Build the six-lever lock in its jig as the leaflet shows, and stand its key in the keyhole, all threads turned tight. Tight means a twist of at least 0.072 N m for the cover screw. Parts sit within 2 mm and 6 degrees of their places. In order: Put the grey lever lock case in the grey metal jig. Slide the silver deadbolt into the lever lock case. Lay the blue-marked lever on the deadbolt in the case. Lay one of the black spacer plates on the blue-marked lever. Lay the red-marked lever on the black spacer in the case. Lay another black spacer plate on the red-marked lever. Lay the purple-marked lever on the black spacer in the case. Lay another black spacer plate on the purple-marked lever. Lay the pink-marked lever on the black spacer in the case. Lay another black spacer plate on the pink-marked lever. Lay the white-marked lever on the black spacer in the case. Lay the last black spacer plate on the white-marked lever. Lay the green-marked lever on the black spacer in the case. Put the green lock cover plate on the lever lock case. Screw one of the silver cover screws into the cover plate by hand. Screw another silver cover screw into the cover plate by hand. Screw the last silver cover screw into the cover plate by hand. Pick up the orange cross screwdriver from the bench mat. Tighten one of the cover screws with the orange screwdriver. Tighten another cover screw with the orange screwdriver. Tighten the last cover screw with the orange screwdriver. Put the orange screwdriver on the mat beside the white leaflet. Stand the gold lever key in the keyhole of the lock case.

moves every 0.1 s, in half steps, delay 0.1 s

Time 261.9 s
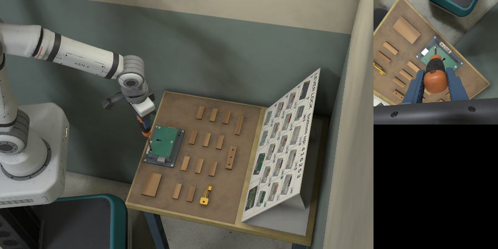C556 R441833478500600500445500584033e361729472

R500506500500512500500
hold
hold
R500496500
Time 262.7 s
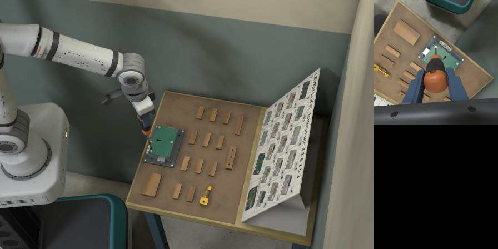C556 R442830478500600501450499587033e359729472

R549492445536472488500
R565508429545470482500
R572518427549470478500
R574528426550470473500
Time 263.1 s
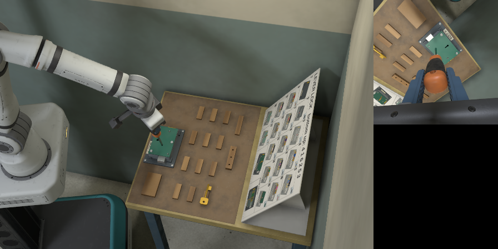C556 R451827468506597525434485573033e365730467

R575536429549472470500
R577542433548474469500
R577548439548476466500
R577554446547480464500
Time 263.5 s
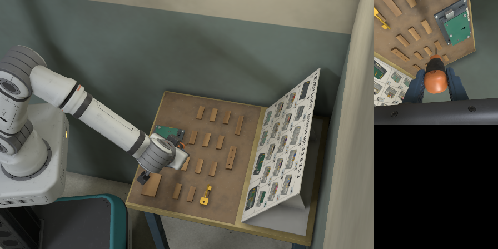C556 R468834453515578561416477550033e387740450

R578560450547482461500
R582564458545484459500
R583570467545488459500
R583572474547492464500
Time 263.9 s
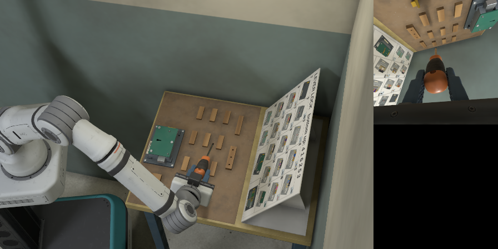C556 R485847441521546586405488530033e409765430

R580574480546496468500
R563588489536498478500
R541602500524500489500
R520588503512500497500
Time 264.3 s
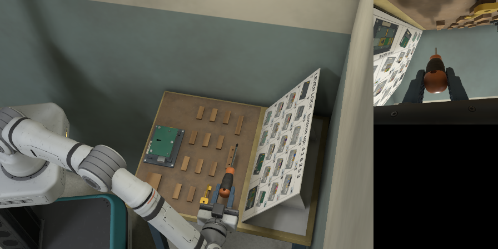C556 R502864436524511596403502524032e424803419

R507564503504500501500
R502536504
R499522504
R500512503
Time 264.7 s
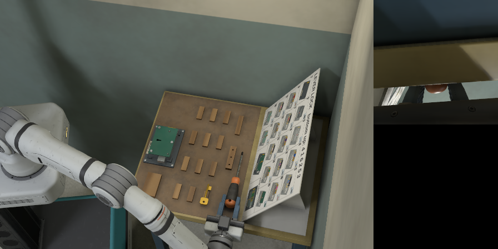C556 R504879436524505597403502524032e427821419

R500506500500500500514
R500502500
hold
R499500502
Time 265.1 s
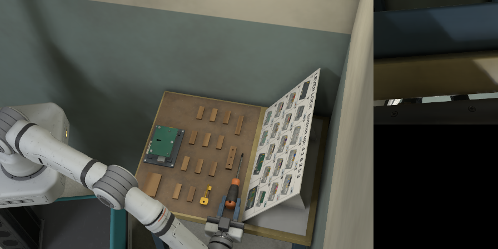C556 R505881437524505597403502524038e427822419

hold
hold
R498500490
R495498481
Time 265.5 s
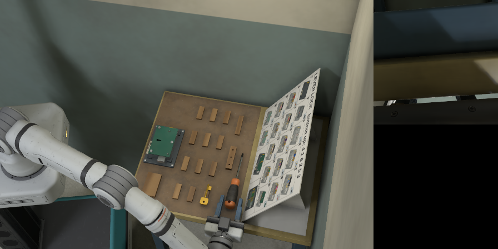C556 R504881437524505597403501524046e427822419

R490492464
R488484454
R490466461
R493450477499500494500
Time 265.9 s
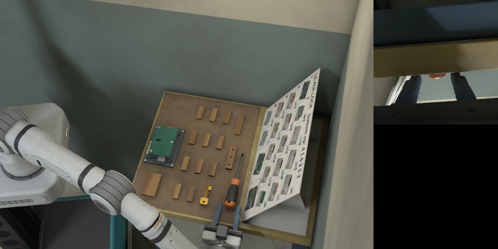C556 R502879429524505597403501524046e425824415

R498440490493498474500
R498440499487496449486
R497440500480496425500
R496442502472494411500
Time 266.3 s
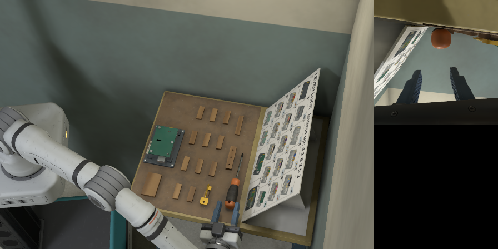C556 R502866427524505597407529522039e423815414

R488454506461490407500
R480474512452488410500
R473490514448484412500
R472500513445478412500
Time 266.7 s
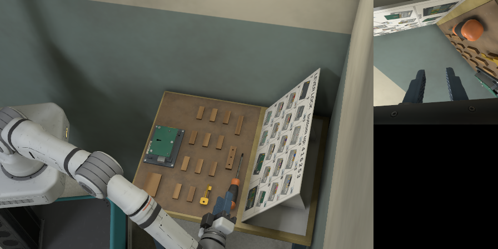C556 R499858428524518595447585498032e421800416

R474506513446470413500
R474506513447466416500
R472504513445462418500
R470502512447456419500
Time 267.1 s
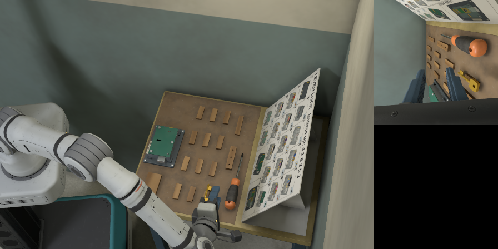C556 R493859431522540589512590457032e417785420

R471504510449450423500
R474506510449446426500
R474510510450440429500
R474516510451438433500
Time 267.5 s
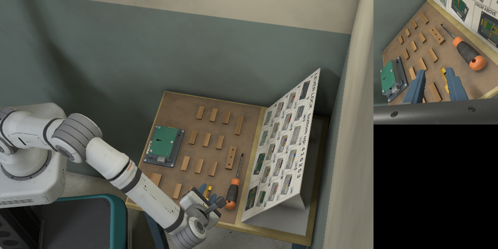C556 R487860433520560578572544447032e412772426

R482536506463446444500
R489550504475456457500
R494552501488474477500
R497542500
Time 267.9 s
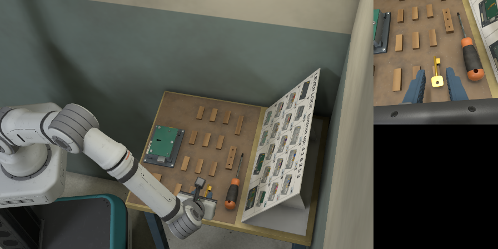C556 R483869435518571569596501474032e411767430

R500528500
R500516500500500500500
R500506500
hold
